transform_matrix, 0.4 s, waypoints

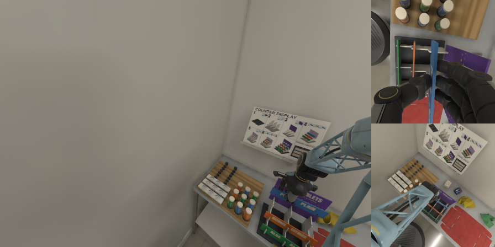R 536 -269 293, 17 -8 -98, 88 -44 19, 0, tips 0 -12 175, 30 10 178, 0 10 178, -30 10 178. Base. Camera 30 217 954, 88 14 -46, 16 -99 0
matrix: 0.448 0.877 0.174 0.536 0.894 -0.440 -0.081 -0.269 0.006 0.191 -0.982 0.293; gripper: 0.000; thumb: 0.000 -0.012 0.175; index: 0.030 0.010 0.178; middle: 0.000 0.010 0.178; ring: -0.030 0.010 0.178
base: 0.000 0.000 0.000

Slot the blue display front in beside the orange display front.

matrix: 0.492 0.855 0.165 0.542 0.871 -0.482 -0.098 -0.295 -0.004 0.192 -0.981 0.208; thumb: 0.000 0.009 0.165; index: 0.030 -0.002 0.172; middle: 0.000 -0.003 0.172; ring: -0.030 -0.004 0.172
